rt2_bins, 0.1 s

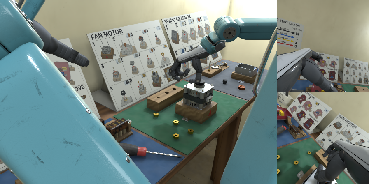R 460 -182 123, -6 17 -98, 95 33 -1, 17, tips 17 24 107, 17 68 108, 7 44 74. L 357 351 372, 32 -80 -50, -95 -30 -13, 96, tips 15 12 123, 21 -106 124, 4 -106 125. Base. Camera 6 528 484, 62 -65 -43, -72 -69 2

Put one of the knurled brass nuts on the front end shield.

0 137 141 116 121 125 137 210 128 128 127 128 128 127 128 128 128 128 128 128 128 128 128 0 128 128 128 128 128 128 128 128 128 128 128 128
